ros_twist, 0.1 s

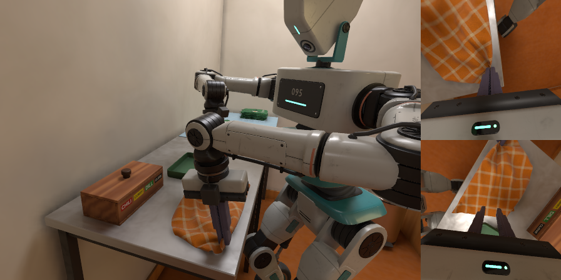R 397 -20 72, 3 20 -98, 99 -16 0, 33. L 438 198 25, -20 1 -98, -80 57 17, 2. Base. Camera 611 590 396, -30 -90 -31, -95 30 4

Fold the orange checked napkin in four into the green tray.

right_twist: {linear: {x: -0.011, y: 0.000, z: -0.040}, angular: {x: 0.00, y: 0.00, z: 0.00}}
right_gripper: {position: 0.033}
left_twist: {linear: {x: 0.000, y: 0.000, z: 0.000}, angular: {x: 0.00, y: 0.00, z: 0.00}}
left_gripper: {position: 0.004}
cmd_vel: {linear: {x: 0.000, y: 0.000}, angular: {z: 0.00}}
